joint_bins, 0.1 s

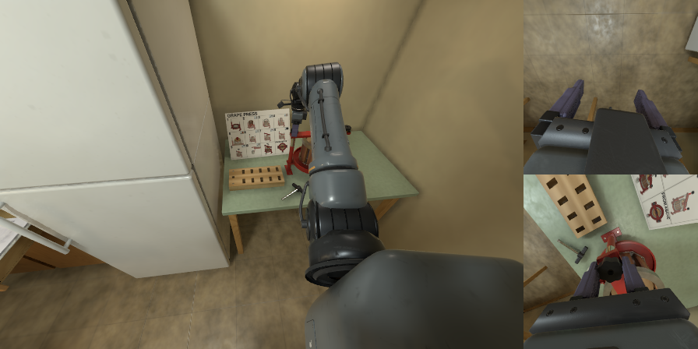R joints -7 118 -91 54 17 63 -71, 57 -893 1025, 0 1 -100, -8 -100 -1, 41. L joints -11 -3 -8 118 -16 -108 23, 350 160 773, 0 0 -100, 0 -100 0, 94. Torso joints 478. Base. Head -85 46. Camera 166 -80 1532, 5 -69 -72, -100 -8 0

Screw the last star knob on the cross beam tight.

129 128 129 129 124 128 134 95 128 128 128 128 128 128 128 255 128 128 128 128 128 128
